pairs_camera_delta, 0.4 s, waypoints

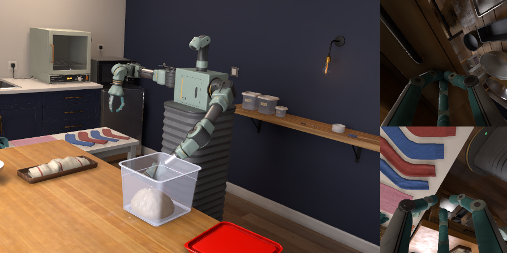R -472 -106 2383, -17 97 15, 70 23 -68, 27, tips 0 -22 147, 19 11 146, -18 10 146. L -335 326 1787, -69 42 -58, 14 87 46, 3, tips 0 9 147, 8 -5 147, -8 -5 147. Base. Camera 1579, 9 -96 -25

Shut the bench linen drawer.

R: position x=+0 y=+0 z=+0 grip=-1 thumb thumb_x=+0 thumb_y=+1 thumb_z=+0 index index_x=+0 index_y=+0 index_z=+0 middle middle_x=+0 middle_y=+0 middle_z=+0 | L: position x=-8 y=-2 z=-11 rotation rx=-0.4 ry=-0.3 rz=+0.3 grip=+11 thumb thumb_x=+0 thumb_y=+1 thumb_z=+0 index index_x=+4 index_y=-7 index_z=+3 middle middle_x=-6 middle_y=-8 middle_z=+3
